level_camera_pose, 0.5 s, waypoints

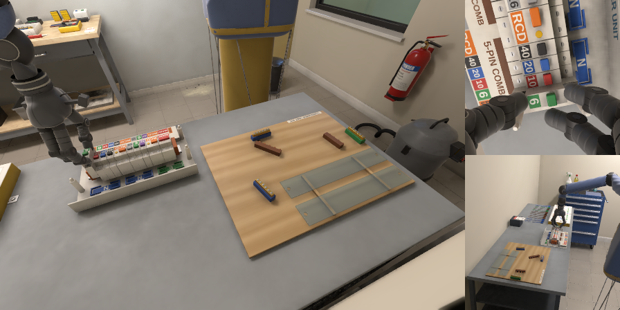R -420 381 404, 1 100 -3, 13 -3 -99, 28, tips 0 -27 176, 15 32 179, -15 13 174. Base. Camera 1337, -2 71 70, 100 3 0
R395595351501600497513497401028t500500500i500500500m500500500 B500500500

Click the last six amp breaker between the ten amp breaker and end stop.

R395601351501600497513497401013t500513496i500478493m500501500
